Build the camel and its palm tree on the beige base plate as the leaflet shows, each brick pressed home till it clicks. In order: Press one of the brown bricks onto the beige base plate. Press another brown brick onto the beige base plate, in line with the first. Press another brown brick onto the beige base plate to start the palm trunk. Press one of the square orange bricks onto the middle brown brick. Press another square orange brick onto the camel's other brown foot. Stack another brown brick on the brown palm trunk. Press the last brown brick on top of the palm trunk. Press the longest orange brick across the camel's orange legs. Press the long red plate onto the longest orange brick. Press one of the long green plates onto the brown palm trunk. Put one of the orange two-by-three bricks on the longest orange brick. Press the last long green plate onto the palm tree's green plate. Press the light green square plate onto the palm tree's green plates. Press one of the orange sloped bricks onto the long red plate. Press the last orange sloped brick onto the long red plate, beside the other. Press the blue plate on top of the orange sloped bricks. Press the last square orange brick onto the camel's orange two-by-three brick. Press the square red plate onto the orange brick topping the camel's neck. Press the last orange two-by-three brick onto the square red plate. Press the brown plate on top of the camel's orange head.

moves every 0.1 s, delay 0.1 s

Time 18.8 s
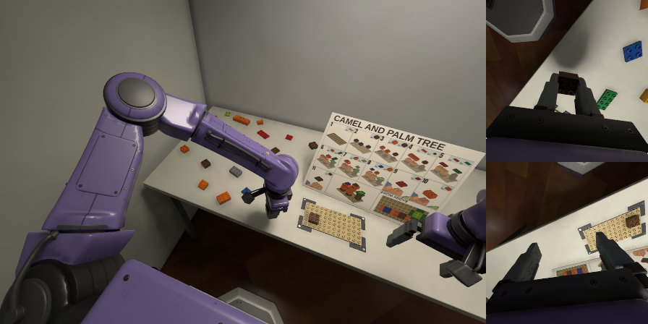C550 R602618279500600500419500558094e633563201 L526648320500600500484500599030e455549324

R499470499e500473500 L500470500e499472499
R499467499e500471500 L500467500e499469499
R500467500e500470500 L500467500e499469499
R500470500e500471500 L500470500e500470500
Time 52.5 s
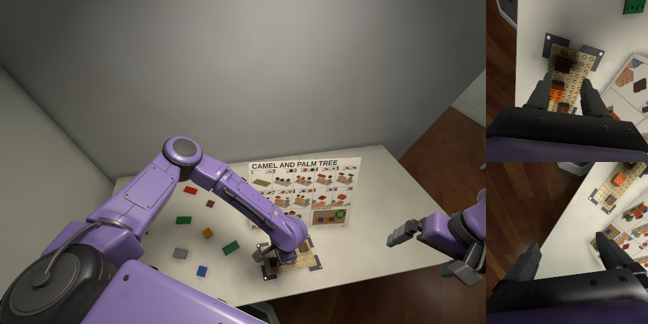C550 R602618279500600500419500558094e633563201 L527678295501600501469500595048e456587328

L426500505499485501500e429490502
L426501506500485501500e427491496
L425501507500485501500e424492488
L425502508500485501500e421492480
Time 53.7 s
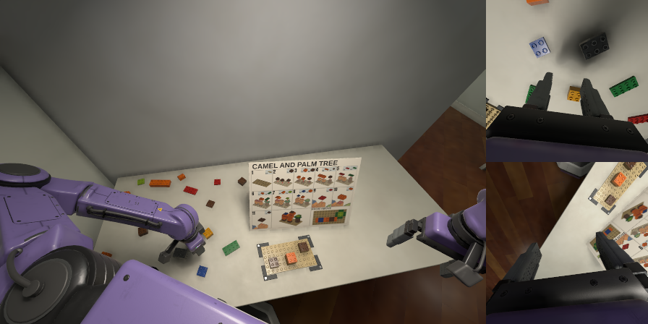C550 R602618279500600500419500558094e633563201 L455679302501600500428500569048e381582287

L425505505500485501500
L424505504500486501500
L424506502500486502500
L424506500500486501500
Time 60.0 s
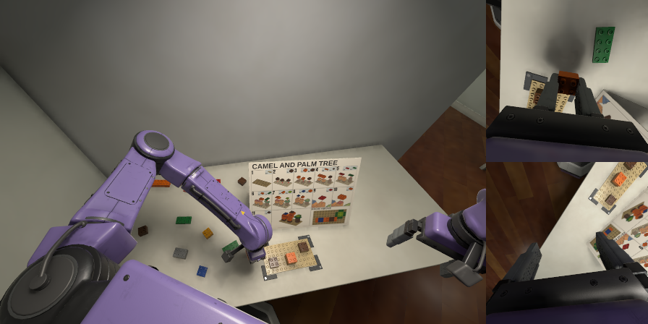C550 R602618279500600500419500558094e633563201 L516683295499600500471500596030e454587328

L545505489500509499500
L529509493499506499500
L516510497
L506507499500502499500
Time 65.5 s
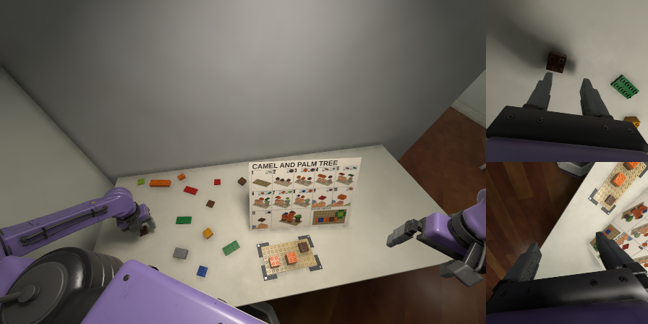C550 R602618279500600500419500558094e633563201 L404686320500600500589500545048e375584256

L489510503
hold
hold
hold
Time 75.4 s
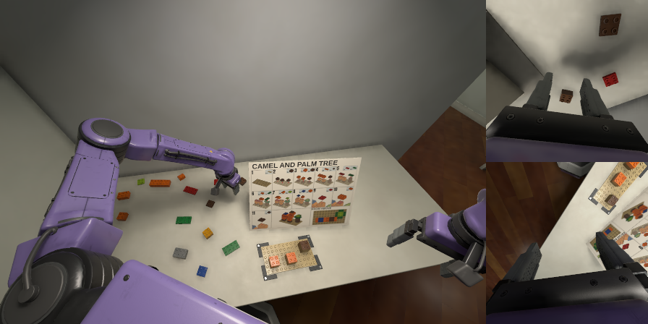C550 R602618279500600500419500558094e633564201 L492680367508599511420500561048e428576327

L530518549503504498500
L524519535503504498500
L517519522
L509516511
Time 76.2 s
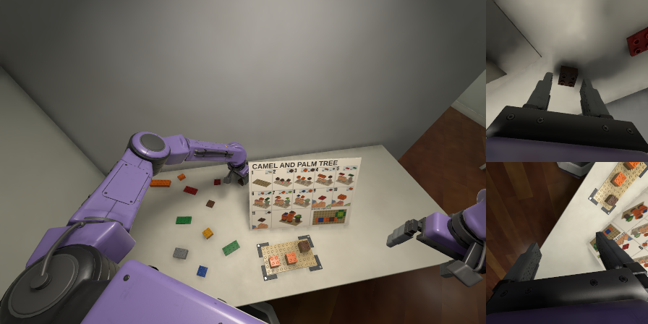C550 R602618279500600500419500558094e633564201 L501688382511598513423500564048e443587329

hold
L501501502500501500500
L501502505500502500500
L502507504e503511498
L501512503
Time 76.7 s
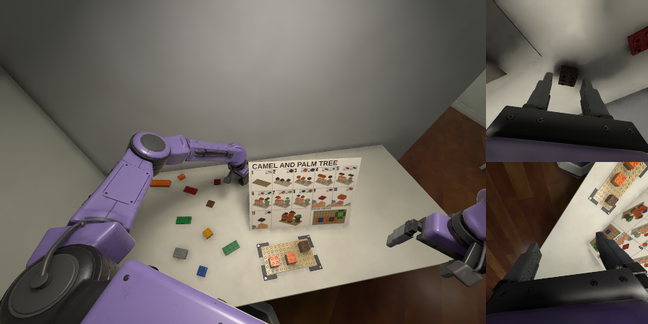C550 R602618279500600500419500558094e633564201 L502689382511598513424500565048e444588329

L500515500
L499514501
L500510500
hold
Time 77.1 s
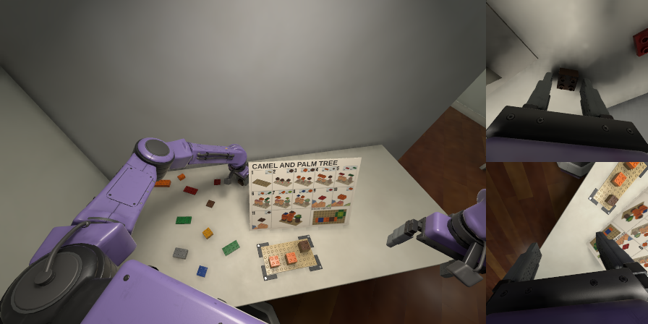C550 R602618279500600500419500558094e633564201 L502693383511599513425500566048e445591328

hold
hold
hold
L500500500500500500460
L500500500500500500460
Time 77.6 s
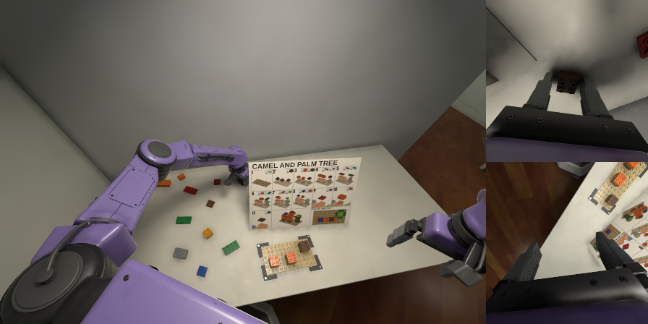C550 R602618279500600500419500558094e633564201 L502694383511598513425500566048e446592328

L500500500500500500462
hold
L500494500
L500483500
L496472495
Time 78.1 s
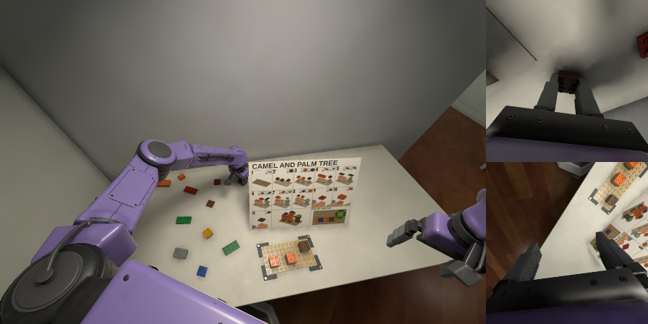C550 R602618279500600500419500558094e633564201 L502693383511598513425500566030e445591328

L491464484
L483466469e462465500
L477472455e453467495
L473480443e452473492
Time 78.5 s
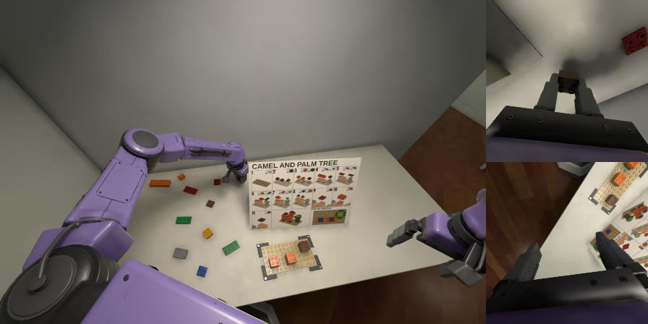C550 R602618279500600500419500558094e633564201 L499684379512598514425500566030e438583329

L474485437499501500500e455477488
L481487433499502500500e463481488
L489488431499503501500e471484489
L502488431499505501500e484488493
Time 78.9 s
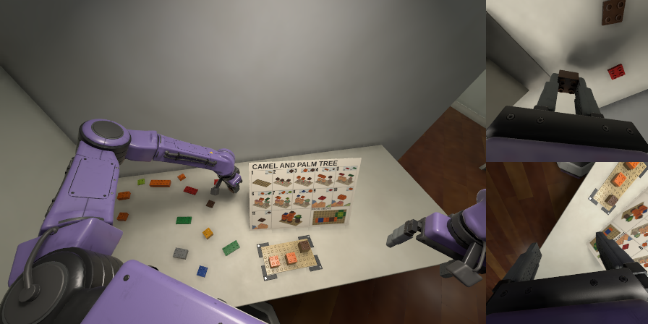C550 R602618279500600500419500558094e633564201 L492678360512598514425500566030e423574325

L514487433499506501500e496491498
L527489437499508500500
L537490441499509500500
L544493445499511500500
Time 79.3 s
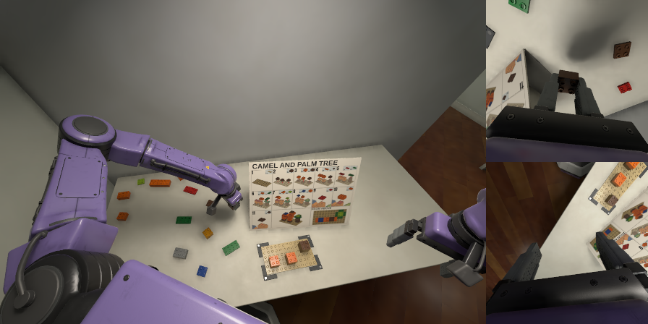C550 R602618279500600500419500558094e633564201 L496673336512598513430500571030e422570325

L548495448499512500500e548498513
L551497451500512500500e555503511
L554500453500513500500e557506509
L557501457500513500500e562509505
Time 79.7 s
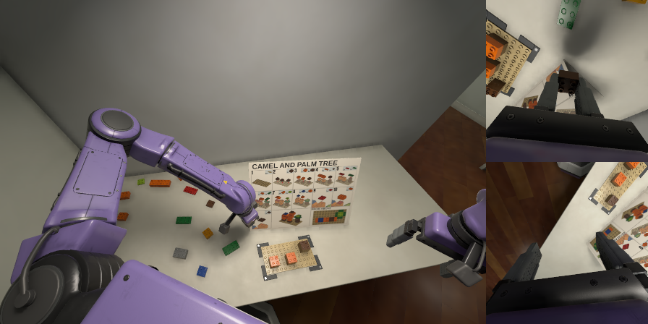C550 R602618279500600500419500558094e633564201 L512671319513599510440500580030e439570329

L559503461499514500500e561511501
L563503467500515499500e562513496
L566503475500515499500e559514492
L569503484500516499500e556515489
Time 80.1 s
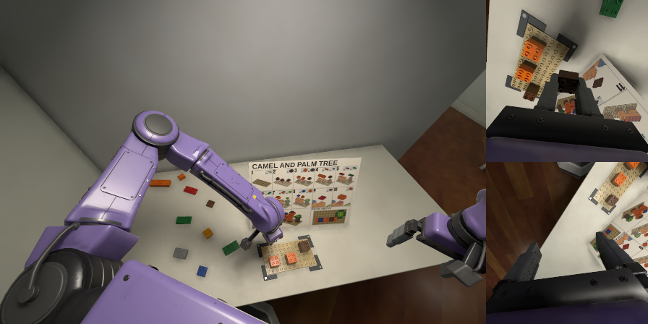C550 R602618279500600500419500558094e633564201 L531672306514599508454499589030e460574328

L569504492500517499500e552519485
L565507498500517499500e545523484
L555512503500516499500
L539517505500514499500
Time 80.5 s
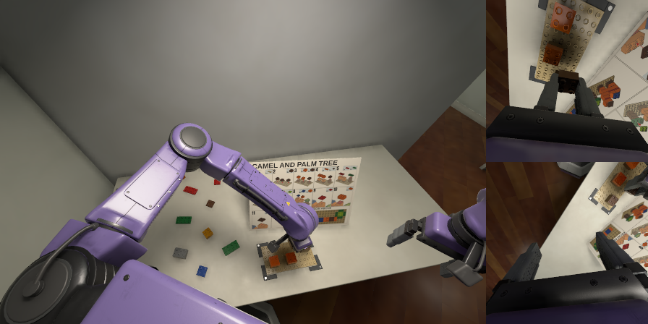C550 R602618279500600500419500558094e633564201 L551674303515599505469500595030e473579325

L523518505500510499500
L510516504
hold
L500504502501501499500
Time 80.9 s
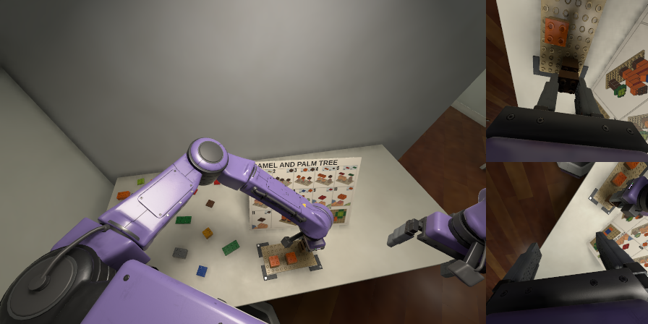C550 R602617279500600500419500558094e633564201 L561679304516599503482500598030e481586321

hold
hold
hold
L500502501
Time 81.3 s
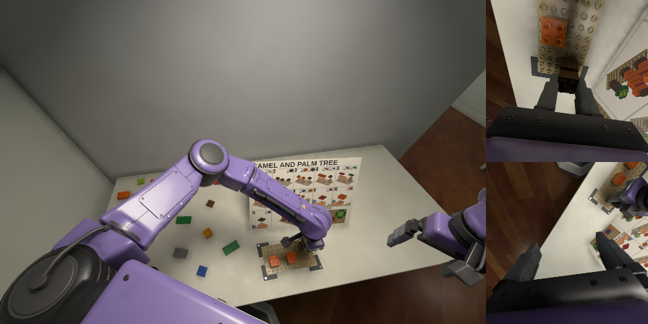C550 R602617279500600500419500558094e633564201 L562680304517598504482500598030e481585321

L500504501
L500506500
L499507500
L499509500
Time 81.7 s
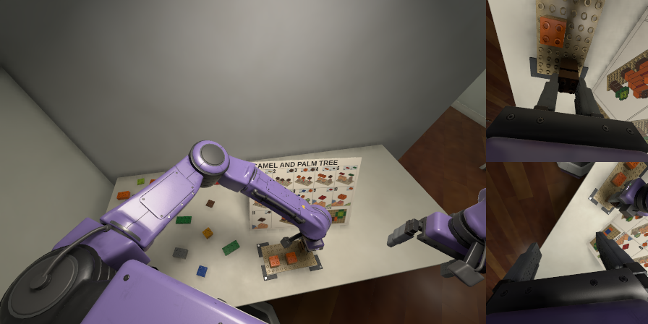C550 R602617279500600500419500558094e633564201 L562681305517598503482500598030e481586320

L499512500
hold
hold
L499509500
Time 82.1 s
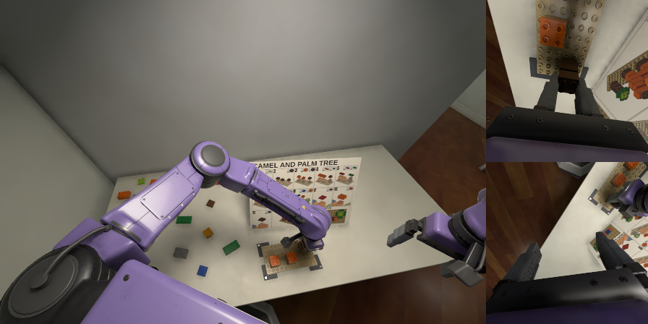C550 R602617279500600500419500558094e634564201 L562682305517598504482499598031e482587321

L500502500e499503500
L500500500e498503500
hold
hold
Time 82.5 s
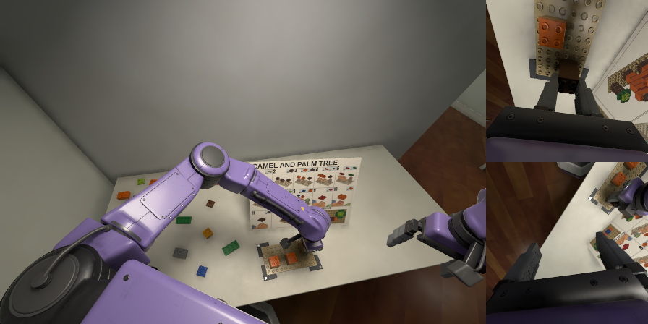C550 R602618279500600500419500558094e633564201 L562683304517598504482499598030e481588320

hold
L499500500499500500518
hold
hold
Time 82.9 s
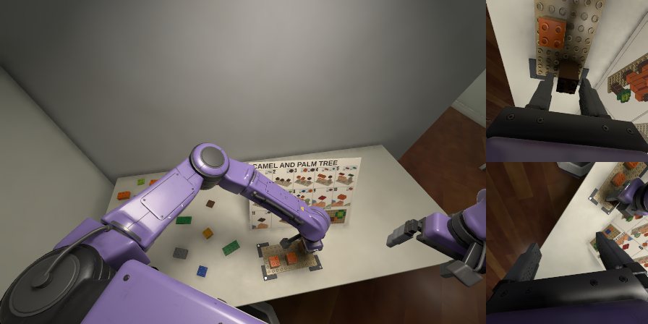C550 R602618279500600500419500558094e633564201 L561683305517598503482500598048e481588320

L500500500
L500498500
L500489500
L499478499
L490470496
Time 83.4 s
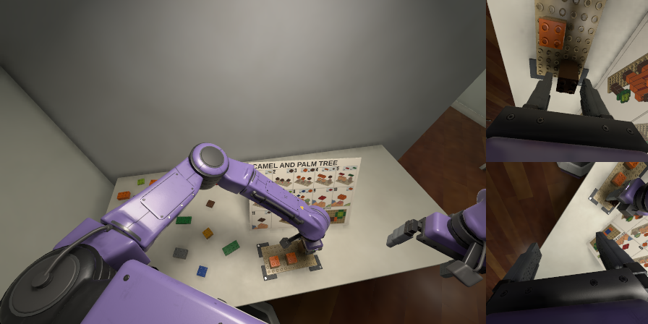C550 R602618279500600500419500558094e633564201 L561682304517598503482500598048e480588320

L478470492500501501500e482476511
L459478495e467477516
L444487501500502502500e457483517
L434496511e447485518
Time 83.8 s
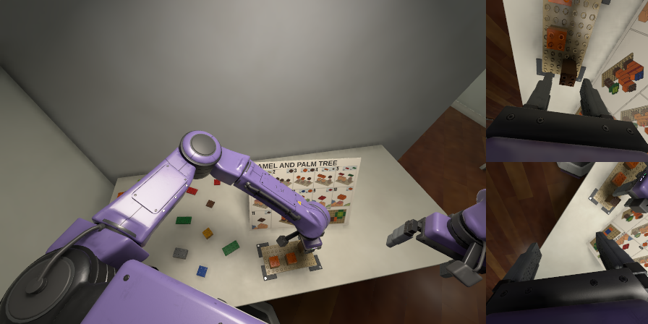C550 R602618279500600500419500558094e633564201 L554672303517598503483500599048e471578326

L431499517499502503500e442486514
L431502522499502503500e438490511
L432503524499502503500e438491506
L432504526500502503500e435492502
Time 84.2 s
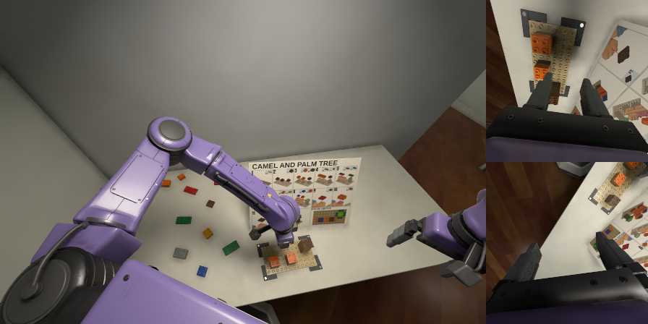C550 R602618279500600500419500558094e633564201 L532672308515599502485500599048e452575329

L432504527500502503500e435493497
L433504529500502503500e436496492
L434505529499502503500e438496488
L435505530499502503500e438499483
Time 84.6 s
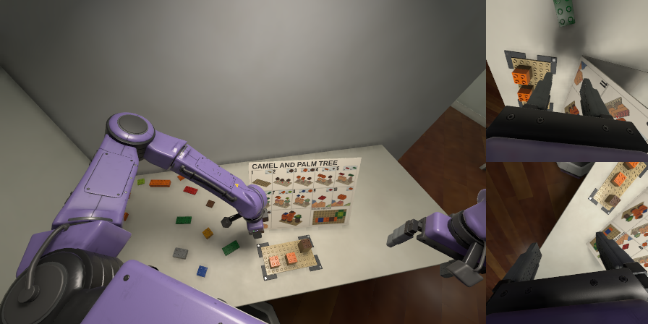C550 R602618279500600500419500558094e633564201 L513672316513599502487500599048e436573329

L435505531500502503500
L435506532500502503500
L435506533500502503500
L435506534
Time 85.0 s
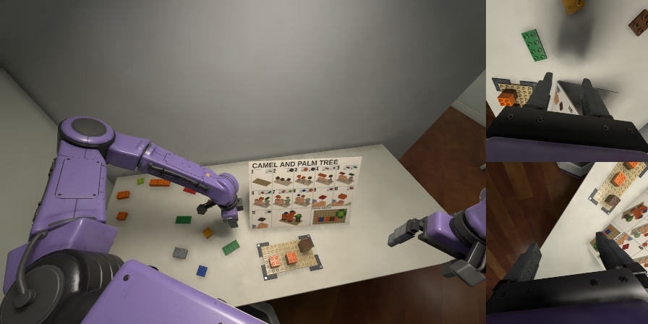C550 R602616279500600500419500558094e633563201 L489673327510599501490500599048e412571320

L435507534500502502500
L436507534500502503500e462507472
L437507534500502503500e468508473
L437507534500502503500e471508474
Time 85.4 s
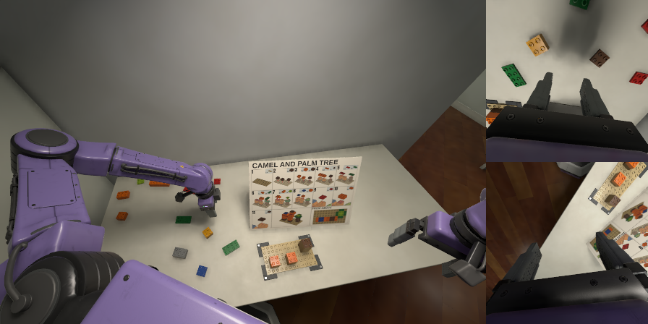C550 R602617279500600500419500558094e633563201 L468675338508600501492500600048e398573311

L437508535500502502500
L437507535500502502500
L437508535500502503500
L438508535500502503500
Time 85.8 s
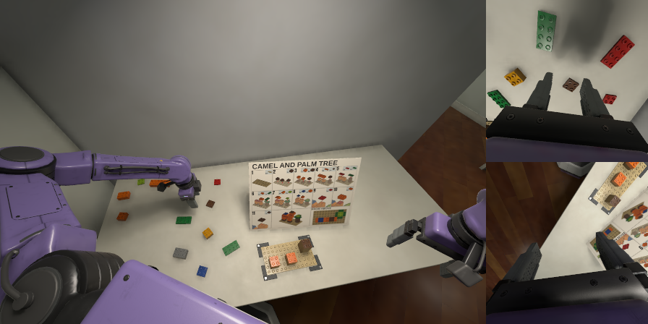C550 R602618279500600500419500558094e633564201 L450678348506600500494500600048e393576305

L439508536500502503500
L439508536
L439509536501502502500
L439510536501502502500
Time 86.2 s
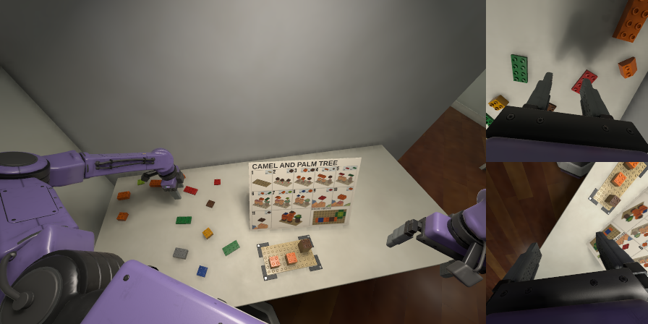C550 R602618279500600500419500558094e633564201 L427681361504600499497501600048e391577303

L441510536501502503500e511508511
L447511533e513512513
L456511528500501502500e515512514
L469512519
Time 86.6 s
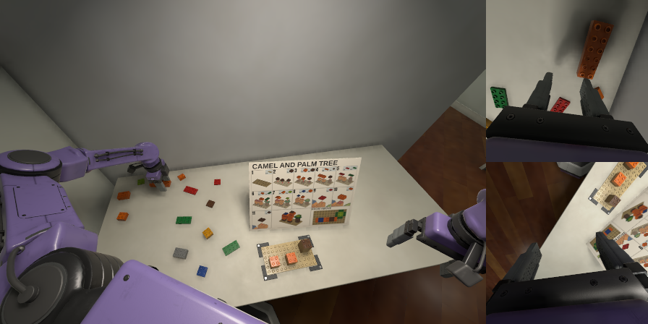C550 R602618279500600500419500558094e633564201 L408685373501600500499500600048e395580308

L481513512501501501500
hold
L497506502
hold
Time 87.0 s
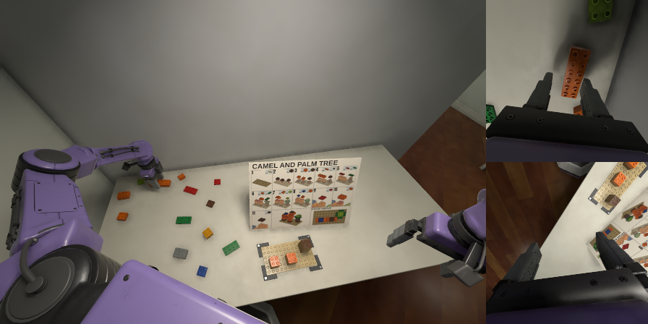C550 R602617279500600500419500558094e633564201 L402689377501600500500500600048e398582310

hold
hold
L498499505
L496500509500501501500
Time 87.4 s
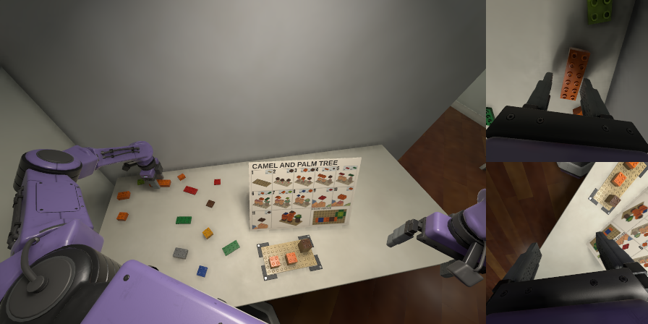C550 R602618279500600500419500558094e633564201 L401689377500600500500500600048e399582310

L496505509
L498512505
L499515502500500500500
L500515500
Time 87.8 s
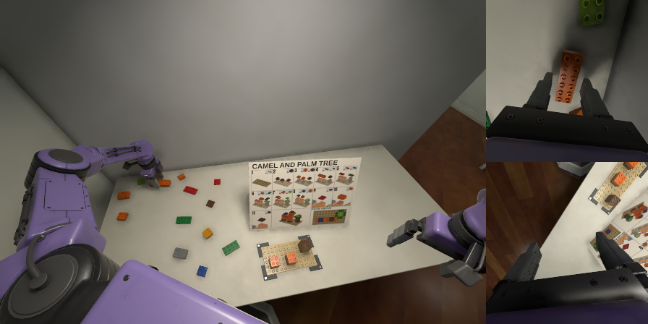C550 R602618279500600500419500558094e633564201 L400691379500600500501500600048e401584312

hold
L500505500
hold
hold
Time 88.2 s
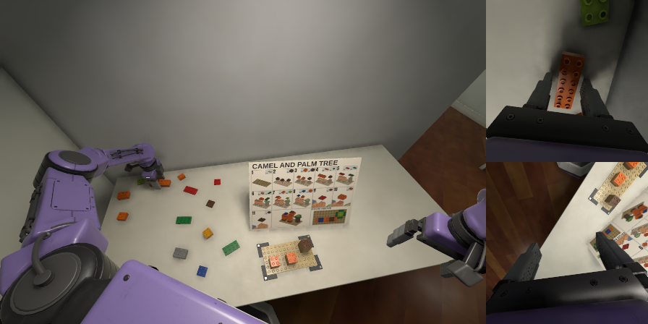C550 R602618279500600500419500558094e633564201 L400694379500600500500500600048e403587314

hold
L500500499500500500460
L500500499500500500460
L500500499500500500460
L500500500
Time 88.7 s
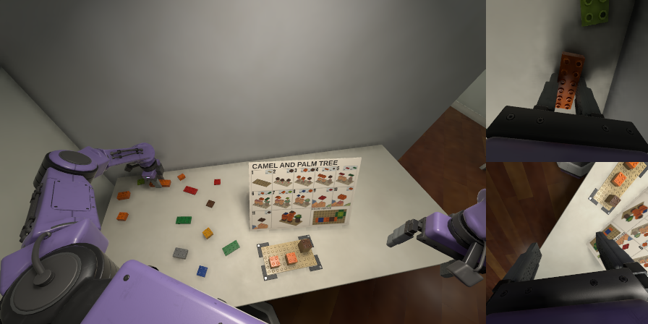C550 R602618279500600500419500558094e633564201 L400694379500600500500500600030e403587313

L501499500
L505493497
L513486492
L526482484500499500500
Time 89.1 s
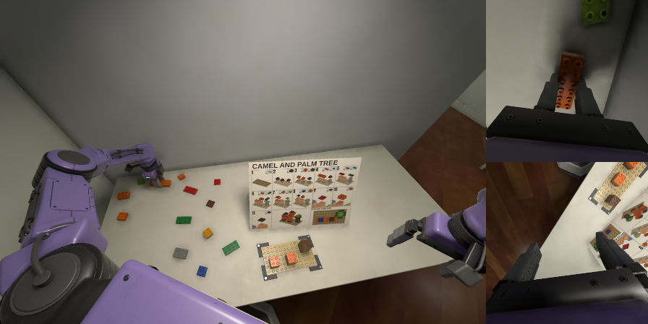C550 R602618279500600500419500558094e633564201 L401692378500600500500500600030e402585312

L539483475
L550486468499498500500e484483487
L556488464499498500500e486487488
L559490463499497499500e489491490
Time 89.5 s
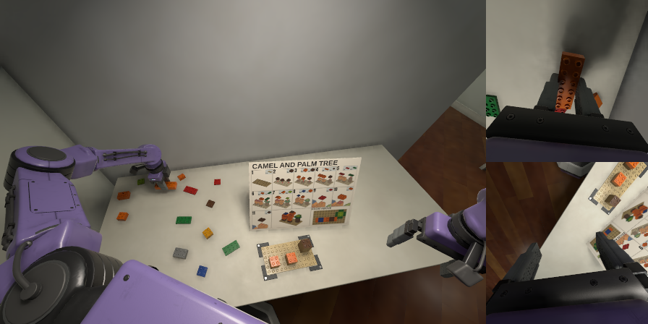C550 R602618279500600500419500558094e633564201 L416687369499600500499500600030e396578308

L560491462500497499500
L561492462
L561491462500498500500
L561492461499498500500
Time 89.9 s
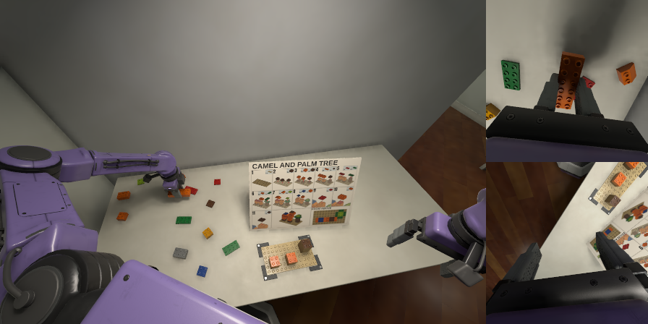C550 R602617279500600500419500558094e633564201 L433685359500600501496499600030e394576307

L560492461499498500500e512495512
L560493462499498500500
L560494462500498500500
L560494462500497499500
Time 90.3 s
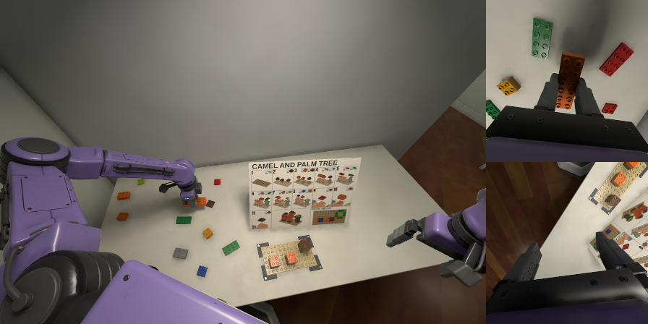C550 R602618279500600500419500558094e633564201 L456682345499600500493500600030e400574312

L560494461e532496523
L561494461500497499500e537497524
L561494461e544498525
L561495462499498500500e549498525
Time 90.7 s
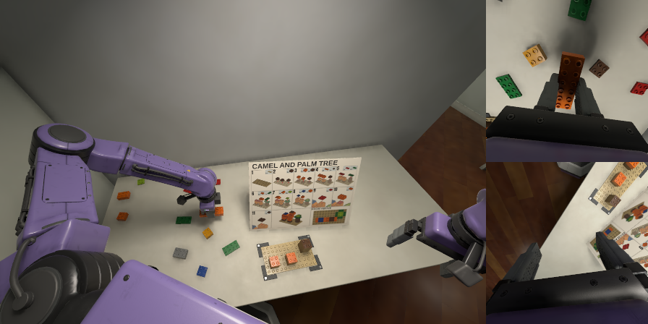C550 R602617279500600500419500558094e633564201 L476680332500600501490499600030e412572320

L560495462499498500500e554498523
L560496461499497500500e557500520
L560496461e560502516
L561496461500498499500e560504512
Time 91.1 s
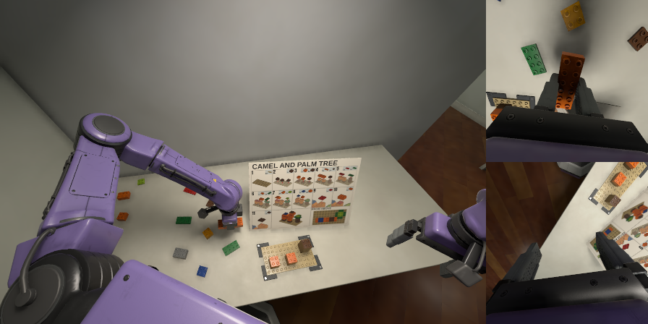C550 R602618279500600500419500558094e633564201 L495679319499600500487500599030e431572327

L560497462500498499500e563505507
L561497462500498499500e563507503
L560498461500497499500e564509498
L561498461e563509494
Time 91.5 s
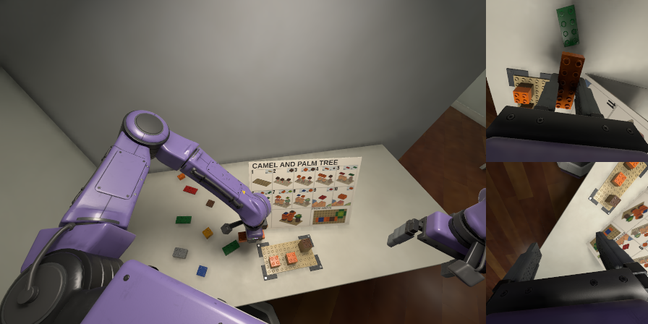C550 R602617279500600500419500558094e633564201 L513677309499600500485500599030e447572329

L559500462500498499500e561510490
L554501465500498499500e554510487
L545503471e545512486
L532506480
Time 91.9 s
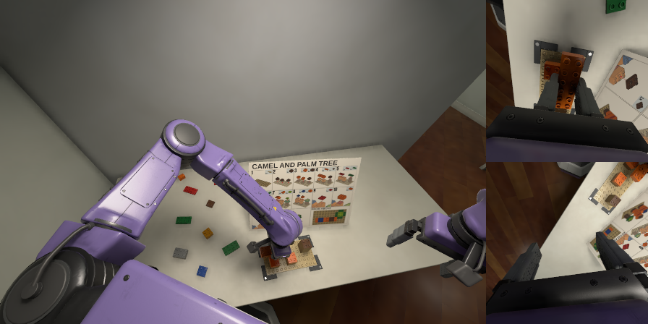C550 R602618279500600500419500558094e633564201 L534679295499600500482499598030e471577326

L519509488
L509509495
hold
hold
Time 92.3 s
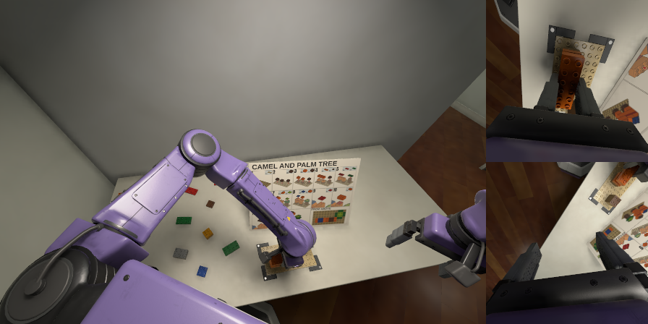C550 R602619279500600500419500558094e633564201 L539682292500600500482500598030e476581323

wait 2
L500501500
L500502500
L500504500
L499506500
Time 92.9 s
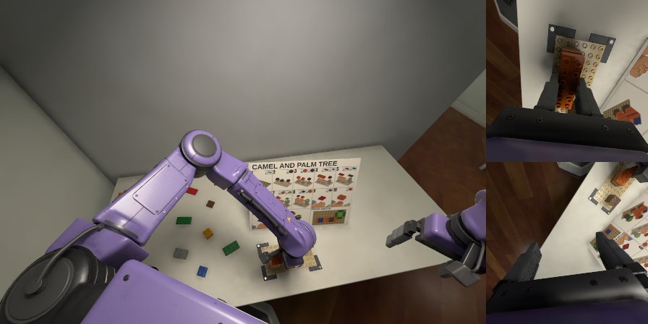C550 R602618279500600500419500558094e633564201 L539683292500600500482500598030e477581323

L499511500
L499515500
L499516500
hold
